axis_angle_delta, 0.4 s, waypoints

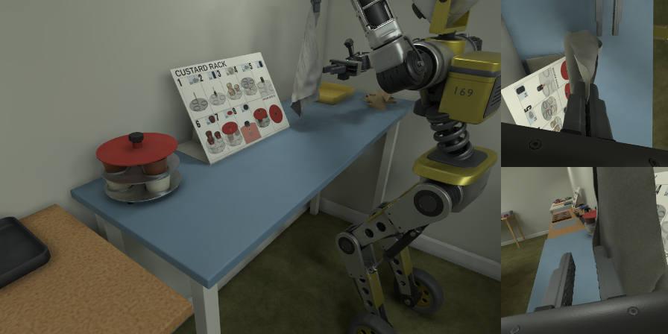R 377 62 217, -1 100 1, 100 1 0, 23. L 428 105 417, 0 0 -100, -97 25 0, 2. Base. Camera -344 1077 463, 66 -59 -46, -66 -75 0

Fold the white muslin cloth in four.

right position: 0.1 1.1 0.4; rotation: -0.71 0.70 -0.05 0.5
left position: 0.0 0.0 0.0; rotation: 0.04 -0.04 1.00 0.1; gripper: 0.0
base: 0.0 0.0 0.0
